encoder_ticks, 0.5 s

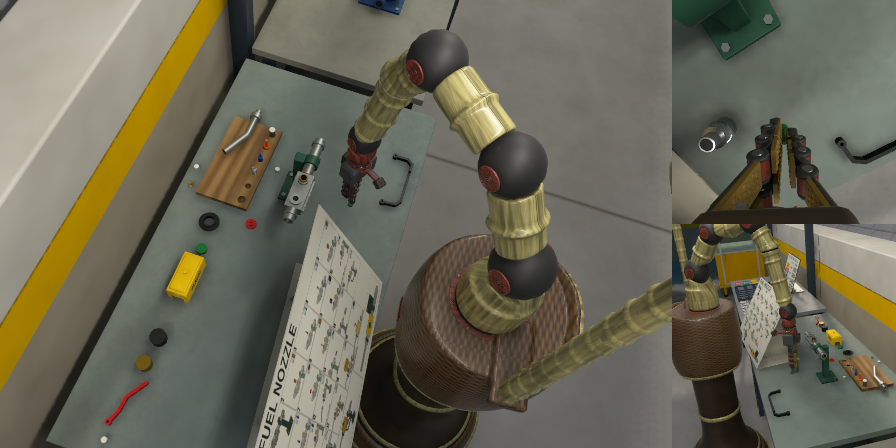R joints 43 35 35 98 0 12 -11, 391 -333 104, 0 0 -100, -53 -85 0, 4. Torso joints 424. Base. Camera 374 526 1556, 2 -46 -89, -97 -23 9
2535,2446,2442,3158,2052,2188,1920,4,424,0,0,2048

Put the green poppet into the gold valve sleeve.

2454,2342,2364,3168,2054,2363,1840,0,424,0,0,2048
